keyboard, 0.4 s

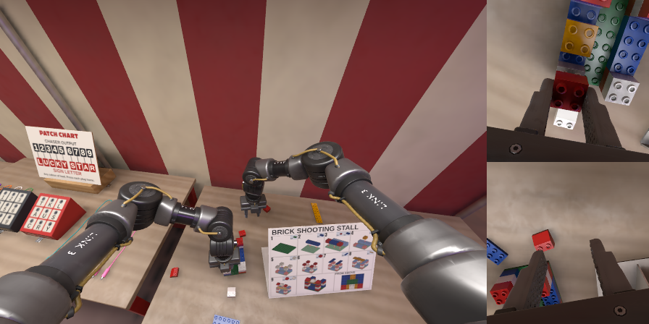R 43 693 432, 0 100 0, 99 0 12, 46. L -69 750 231, -1 100 0, 99 1 11, 30. Base. Head -6 40. Camera 825, 0 64 76, 100 0 0

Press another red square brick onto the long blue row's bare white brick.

L> f11 x30
